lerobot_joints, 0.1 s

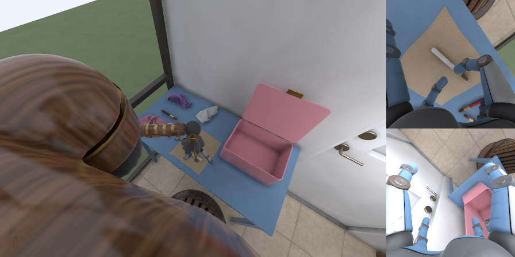R joints 78 98 -80 100 100 -98 -67, 604 -544 1288, 0 0 -100, 0 100 0, 195, tips 0 -110 179, 109 0 179, 0 109 179, -109 0 179. L joints 90 50 -129 133 37 -94 55, 372 239 842, 0 0 -100, -100 0 0, 28, tips 0 23 163, 146 0 157, 0 -24 163, -146 0 157. Torso joints 459. Base. Head 35 58. Camera 91 38 1685, 43 31 -85, 57 -82 0
{"right_j1.pos": 78.3, "right_j2.pos": 98.5, "right_j3.pos": -79.9, "right_j4.pos": 99.8, "right_j5.pos": 100.2, "right_j6.pos": -98.3, "right_j7.pos": -66.9, "right_grip.pos": 100, "right_thumb_x.pos": 0.0, "right_thumb_y.pos": -109.6, "right_thumb_z.pos": 178.9, "right_index_x.pos": 109.4, "right_index_y.pos": 0.0, "right_index_z.pos": 179.0, "right_middle_x.pos": 0.0, "right_middle_y.pos": 109.4, "right_middle_z.pos": 179.0, "right_ring_x.pos": -109.4, "right_ring_y.pos": 0.0, "right_ring_z.pos": 179.0, "left_j1.pos": 89.6, "left_j2.pos": 50.2, "left_j3.pos": -129.0, "left_j4.pos": 132.6, "left_j5.pos": 36.9, "left_j6.pos": -94.3, "left_j7.pos": 55.3, "left_grip.pos": 14, "left_thumb_x.pos": 0.0, "left_thumb_y.pos": 23.3, "left_thumb_z.pos": 162.8, "left_index_x.pos": 146.1, "left_index_y.pos": 0.0, "left_index_z.pos": 157.4, "left_middle_x.pos": 0.1, "left_middle_y.pos": -23.9, "left_middle_z.pos": 162.8, "left_ring_x.pos": -145.8, "left_ring_y.pos": 0.0, "left_ring_z.pos": 157.5, "t1.pos": 459.2, "forward.pos": 0.0, "left.pos": 0.0, "turn_left.pos": 0.0, "pan.pos": 35.1, "tilt.pos": 58.0}

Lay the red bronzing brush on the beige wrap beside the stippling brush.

{"right_j1.pos": 78.3, "right_j2.pos": 98.5, "right_j3.pos": -79.9, "right_j4.pos": 99.8, "right_j5.pos": 100.2, "right_j6.pos": -98.3, "right_j7.pos": -66.9, "right_grip.pos": 100, "right_thumb_x.pos": 0.0, "right_thumb_y.pos": -109.6, "right_thumb_z.pos": 178.9, "right_index_x.pos": 109.4, "right_index_y.pos": 0.0, "right_index_z.pos": 179.0, "right_middle_x.pos": 0.0, "right_middle_y.pos": 109.4, "right_middle_z.pos": 179.0, "right_ring_x.pos": -109.4, "right_ring_y.pos": 0.0, "right_ring_z.pos": 179.0, "left_j1.pos": 89.4, "left_j2.pos": 50.3, "left_j3.pos": -128.2, "left_j4.pos": 133.3, "left_j5.pos": 37.5, "left_j6.pos": -95.2, "left_j7.pos": 55.5, "left_grip.pos": 14, "left_thumb_x.pos": 0.0, "left_thumb_y.pos": 23.4, "left_thumb_z.pos": 162.7, "left_index_x.pos": 145.4, "left_index_y.pos": 0.0, "left_index_z.pos": 158.1, "left_middle_x.pos": 0.1, "left_middle_y.pos": -24.1, "left_middle_z.pos": 162.7, "left_ring_x.pos": -145.4, "left_ring_y.pos": 0.0, "left_ring_z.pos": 158.0, "t1.pos": 459.2, "forward.pos": 0.0, "left.pos": -0.1, "turn_left.pos": 0.0, "pan.pos": 35.0, "tilt.pos": 58.0}
